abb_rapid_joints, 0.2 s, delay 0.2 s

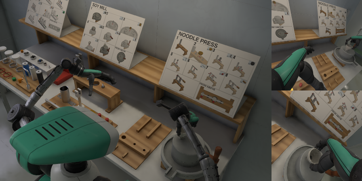R joints 104 47 -74 107 66 -87 57, 563 -139 227, 0 1 -100, 100 0 0, 52, tips 15 11 124, 24 79 125, 6 78 125, -10 42 56, -22 42 51. L joints 42 72 0 104 111 -77 29, 483 287 294, -12 -70 -71, -99 17 1, 96, tips 15 29 113, 21 -122 113, 4 -123 114, -12 -123 111, -29 -119 90. Torso joints 198. Base. Camera -216 -482 1120, 61 48 -63, 63 -78 0
T_ROB_R: MoveAbsJ [103.7,47.1,-74.1,106.7,66.0,-86.8,57.1], vmax, fine, tool0;
T_ROB_R: g_MoveTo 52.0;
T_ROB_R: Set_thumb [15.4,11.5,124.4];
T_ROB_R: Set_index [24.3,78.6,125.2];
T_ROB_R: Set_middle [5.9,78.4,125.3];
T_ROB_R: Set_ring [-10.4,42.3,56.2];
T_ROB_R: Set_little [-21.8,42.2,51.2];
T_ROB_L: MoveAbsJ [41.9,71.6,-0.3,103.9,110.7,-77.3,28.8], vmax, fine, tool0;
T_ROB_L: g_MoveTo 96.0;
T_ROB_L: Set_thumb [14.9,29.3,112.8];
T_ROB_L: Set_index [21.0,-122.4,113.3];
T_ROB_L: Set_middle [4.0,-122.8,114.4];
T_ROB_L: Set_ring [-12.1,-123.3,111.4];
T_ROB_L: Set_little [-28.8,-119.2,90.3];
Set_torso [197.7];
Set_base [0.0,0.0,0.0];

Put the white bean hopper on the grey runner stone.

T_ROB_R: MoveAbsJ [102.0,47.6,-74.8,107.6,64.5,-85.4,57.9], vmax, fine, tool0;
T_ROB_R: g_MoveTo 37.1;
T_ROB_R: Set_thumb [16.3,25.6,123.3];
T_ROB_R: Set_index [23.6,71.6,124.3];
T_ROB_R: Set_middle [5.9,72.3,124.0];
T_ROB_R: Set_ring [-10.6,42.6,56.0];
T_ROB_R: Set_little [-21.0,41.4,50.9];
T_ROB_L: Set_thumb [14.0,29.2,113.0];
T_ROB_L: Set_index [21.2,-122.5,113.2];
T_ROB_L: Set_middle [3.4,-122.5,114.4];
T_ROB_L: Set_ring [-12.1,-122.8,111.7];
T_ROB_L: Set_little [-28.6,-119.4,90.0];
Set_base [0.1,0.0,0.0];
